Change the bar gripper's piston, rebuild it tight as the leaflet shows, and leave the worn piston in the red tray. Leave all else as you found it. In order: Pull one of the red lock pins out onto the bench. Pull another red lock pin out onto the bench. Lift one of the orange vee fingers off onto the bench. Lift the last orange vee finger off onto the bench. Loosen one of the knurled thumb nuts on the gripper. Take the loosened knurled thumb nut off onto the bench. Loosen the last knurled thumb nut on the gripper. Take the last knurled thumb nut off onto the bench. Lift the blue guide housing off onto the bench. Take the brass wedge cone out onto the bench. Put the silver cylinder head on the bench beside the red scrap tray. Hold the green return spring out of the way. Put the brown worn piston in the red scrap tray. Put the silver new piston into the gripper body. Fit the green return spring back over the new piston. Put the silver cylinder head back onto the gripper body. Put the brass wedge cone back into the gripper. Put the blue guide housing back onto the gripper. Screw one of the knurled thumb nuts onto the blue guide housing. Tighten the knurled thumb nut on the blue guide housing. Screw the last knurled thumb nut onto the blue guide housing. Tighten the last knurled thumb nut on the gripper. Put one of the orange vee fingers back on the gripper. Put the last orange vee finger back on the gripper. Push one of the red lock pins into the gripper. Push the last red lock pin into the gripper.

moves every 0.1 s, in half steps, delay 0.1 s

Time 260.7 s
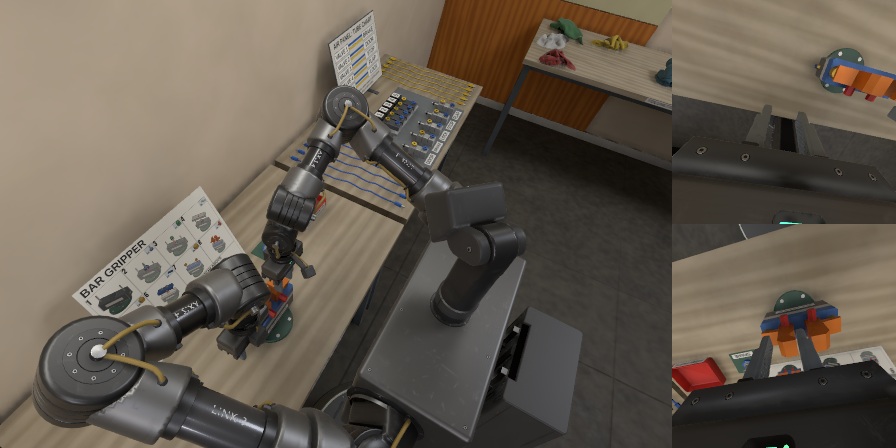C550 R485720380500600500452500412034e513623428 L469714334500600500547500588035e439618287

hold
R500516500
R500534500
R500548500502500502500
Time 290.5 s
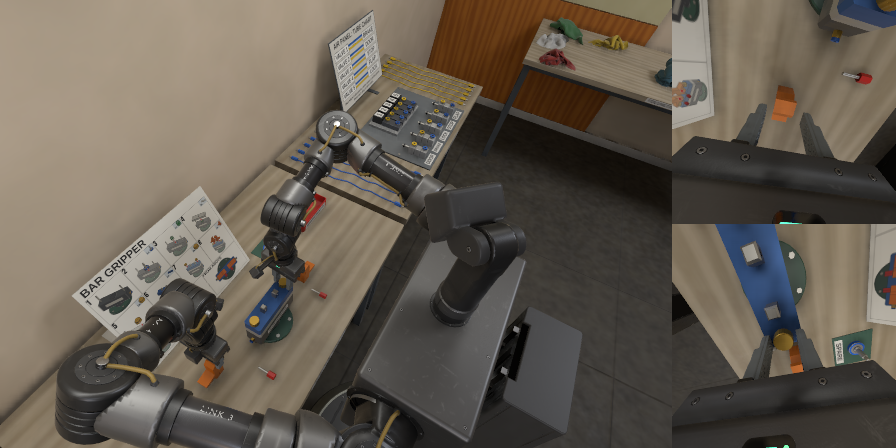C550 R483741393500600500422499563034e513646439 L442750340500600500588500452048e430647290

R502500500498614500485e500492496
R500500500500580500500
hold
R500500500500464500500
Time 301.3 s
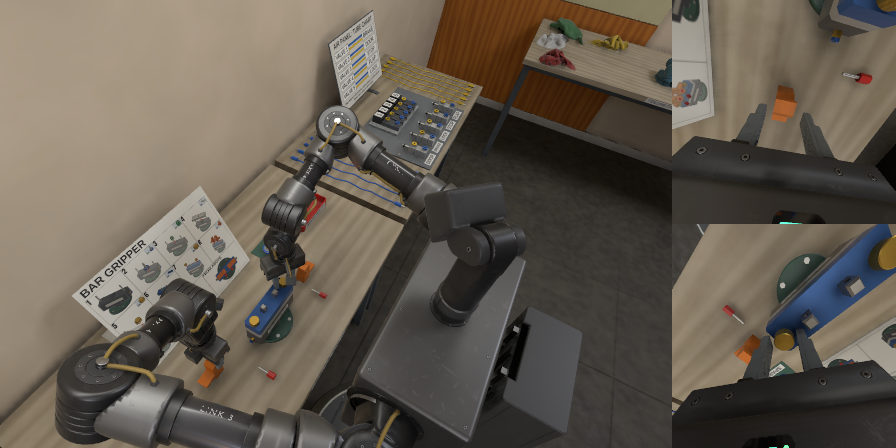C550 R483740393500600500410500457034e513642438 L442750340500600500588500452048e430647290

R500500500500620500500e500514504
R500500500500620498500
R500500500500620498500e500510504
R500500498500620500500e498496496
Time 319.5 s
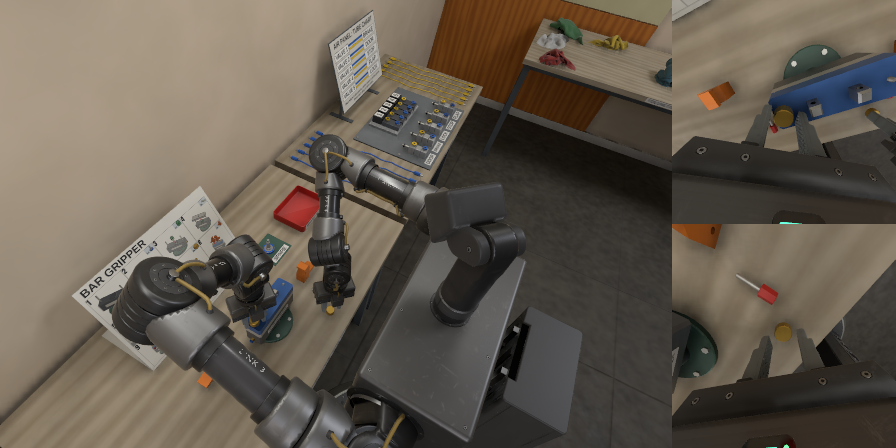C550 R519765388500600500596500529036e511663439 L467741363500600500588500547035e445634319

L502500500500620500500e515478511
L500500500500620500500
R500500500 L500500500500620500500
L500500500500620500500e500500500
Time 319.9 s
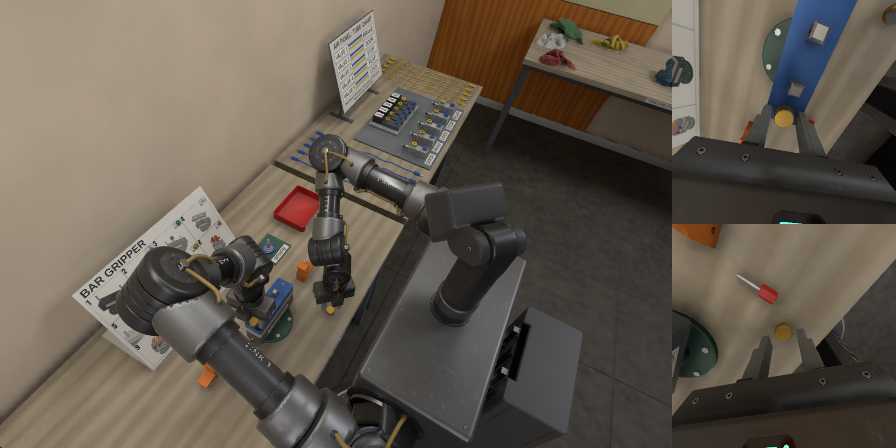C550 R519765388500600500596500529036e511663439 L467741363500600500587500451035e448629321

L500498500500620500500
L500500498500620500500e496504496
L500500500500622500500
L500500500500616500484
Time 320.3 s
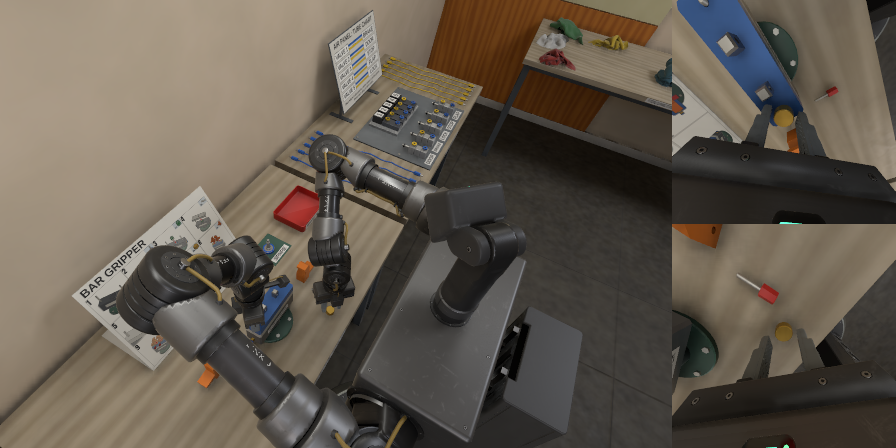C550 R519765388500600500596500529036e511663439 L467741362500600500517500401035e448629321

L500498500500580500500
hold
L500500500500464500500
L500500500500408500500
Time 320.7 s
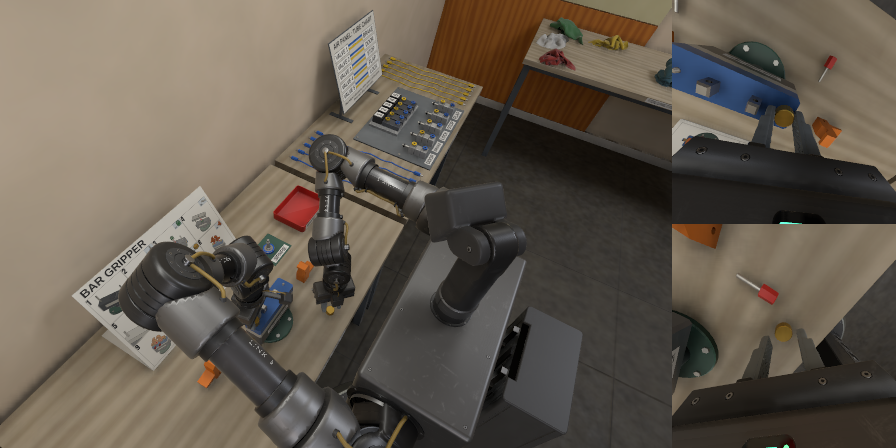C550 R519765388500600500596500529036e511663439 L467741363500600500474500404026e449628322

L500500500500384500500
L500500500500380500490
L500500500500378500500e487518491
L500500500500378500500
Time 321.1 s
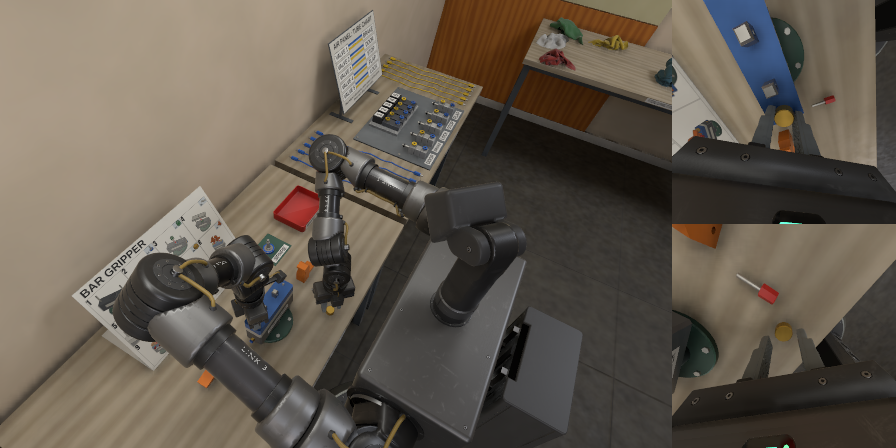C550 R519765388500600500596500529036e511663439 L467741362500600500555500417026e446632320

L500500500500380500500
L500500500500380500500
L500500500500380500500e489516493
L500500500500380500500
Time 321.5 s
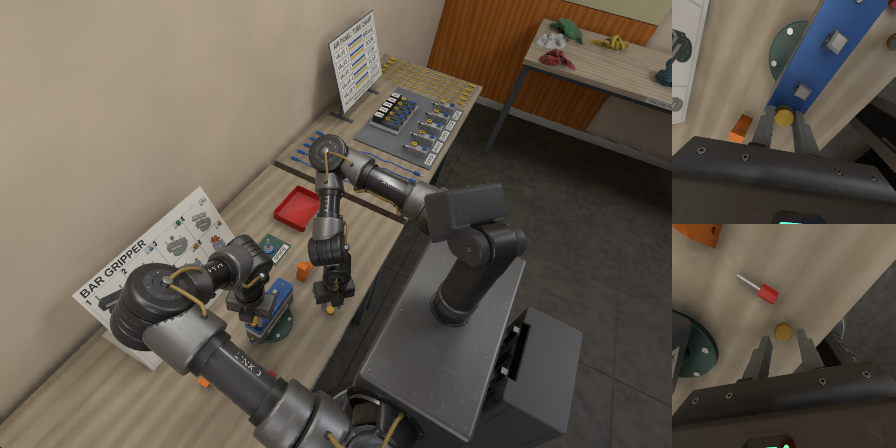C550 R519765388500600500596500529036e511663439 L467741362500600500600500491025e443636318

L500500500500378500500
L500500500500378500500e492520495
L500500500500380500500
L500500500500380500500
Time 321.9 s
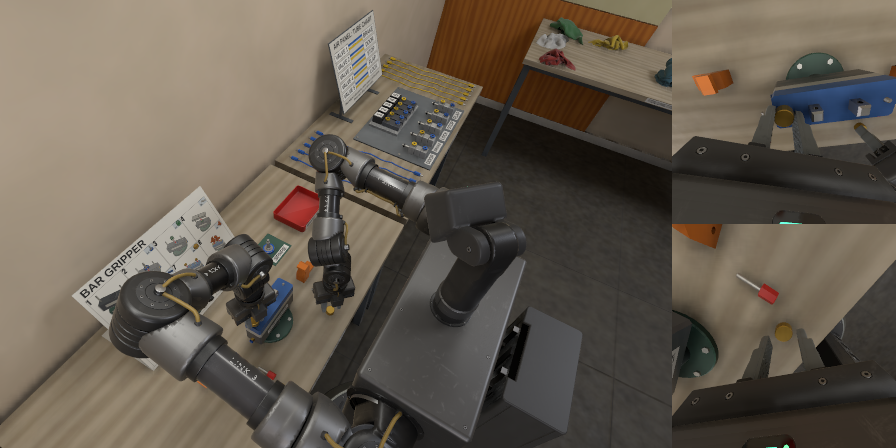C550 R519765388500600500596500529036e511663439 L467741362500600500569500572025e441640317

L500500500500380500500e491516493
L500500500500378500500
L500500500500380500500
L500500500500378500500e491516493
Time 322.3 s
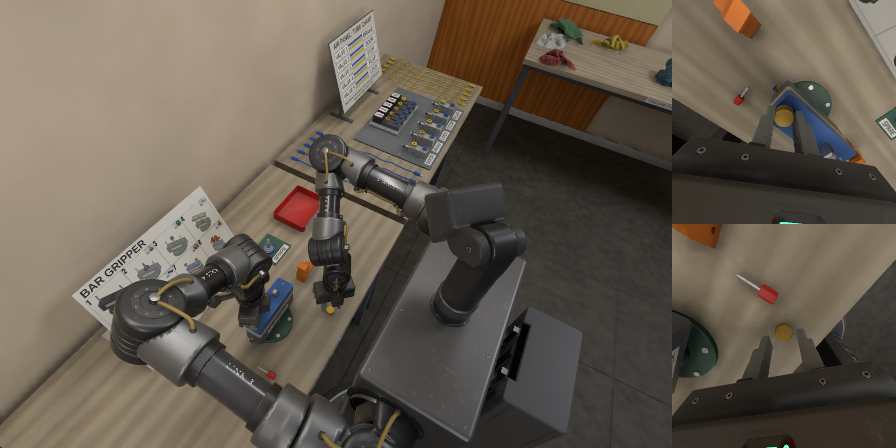C550 R519765388500600500596500529036e511663439 L467741363500600500486500599025e440644315

L500500500500380500500
L500500500500380500500e502494502
L500500500500380500500
L500500500500378500500e498504498
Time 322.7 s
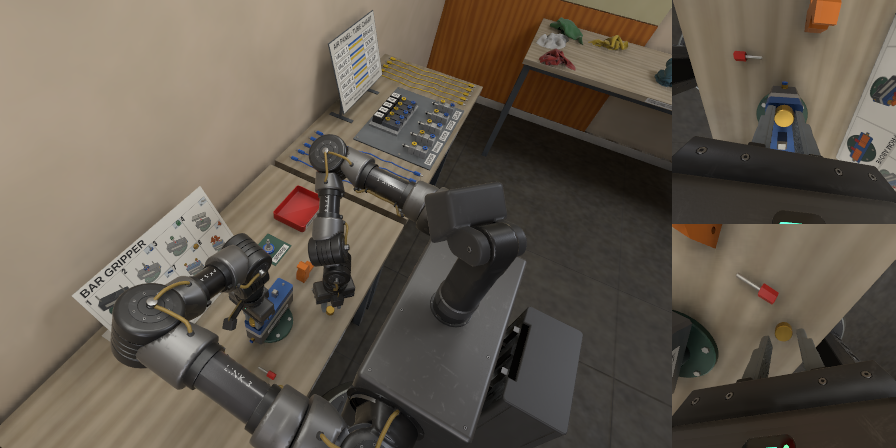C550 R519765388500600500596500529036e511663439 L467741363500600500414500552025e439647315

L500500500500380500500e502494502
L500500500500384500500e502492502
L500500500500416500500
L500500500500450500500
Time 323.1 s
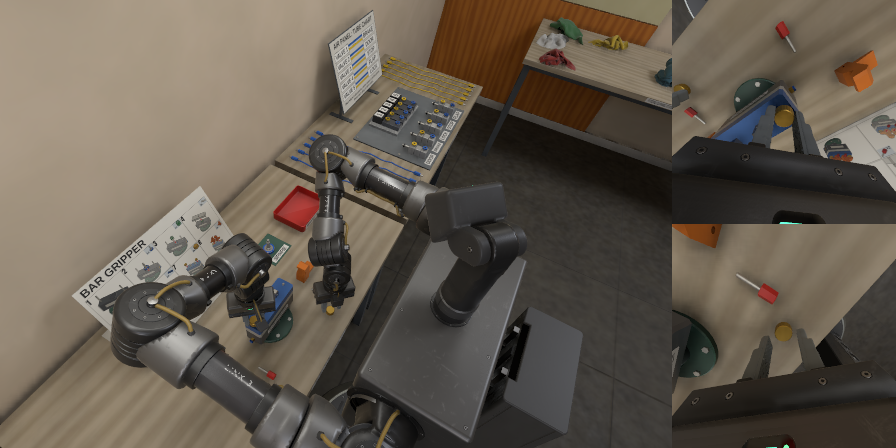C550 R519765388500600500596500529036e511663439 L467741363500600500405500470025e439646315

L500500500500478500500
hold
hold
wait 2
L500500500500508500510
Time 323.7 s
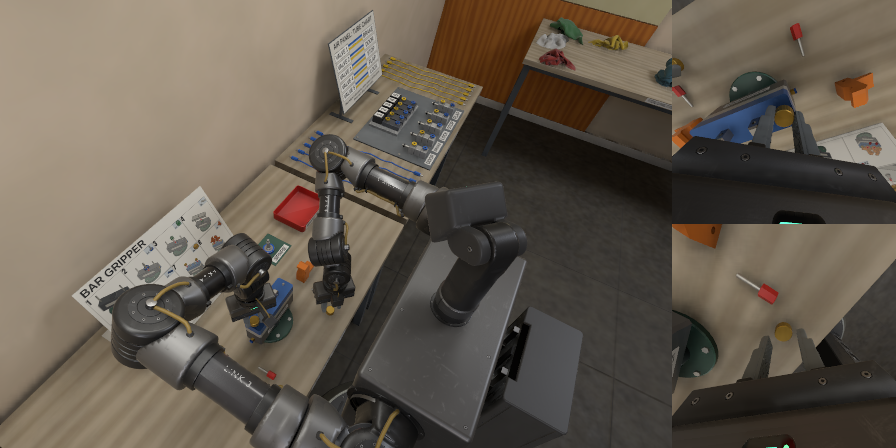C550 R519765388500600500596500529036e511663439 L467741363500600500410500456025e439647315

L500500500500522500509
L500500500500560500500e502486500
L500498500500598500500
L500498500500616500500
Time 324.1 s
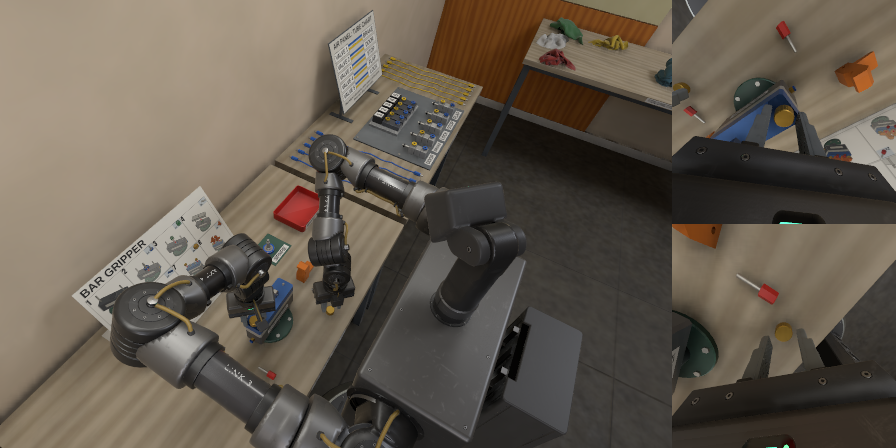C550 R519765388500600500596500529036e511663439 L467741363500600500401500487034e439646315

L502500500500620500500e504478502
L500500498500620500500
L500500500500620500500
L500500500500622500500e508478505
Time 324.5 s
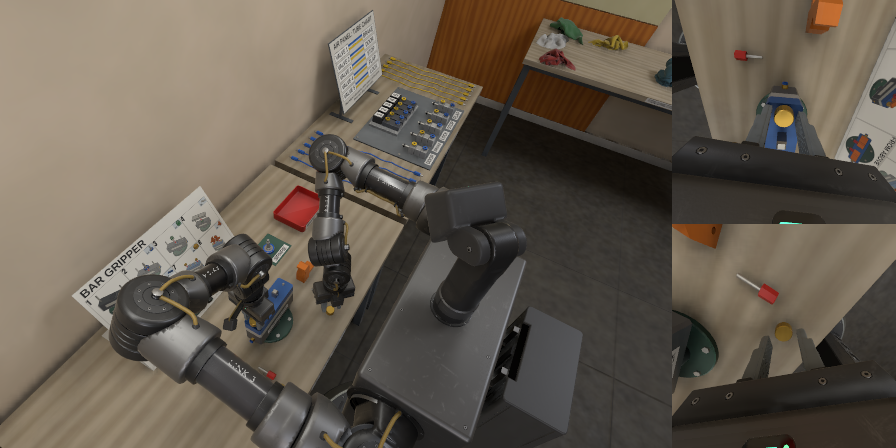C550 R519765388500600500596500529036e511663439 L467741362500600500420500560034e441642316

L500500500502622500500
L500498500502618500500
L500498500500618502500e513476509
L500500500500620502500
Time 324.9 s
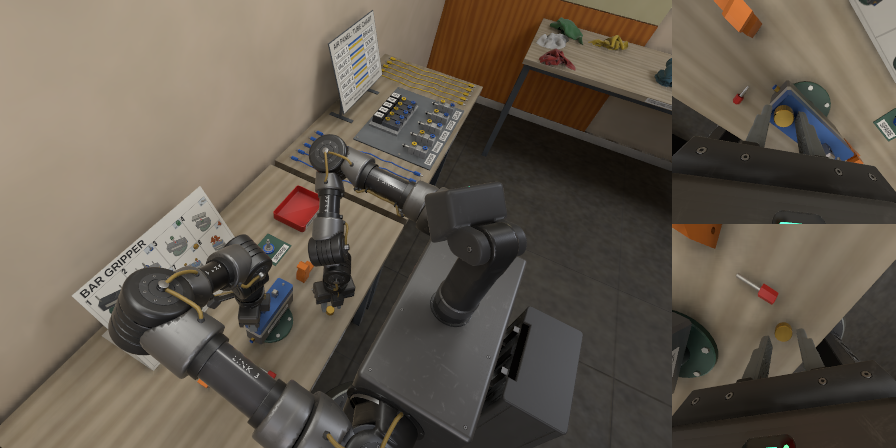C550 R519765388500600500596500529036e511663439 L467741363500600500507500600034e442638317

L502500500500622500500
L502500500500620500500e510478505
L500500500500620500500
L500500498500620500500
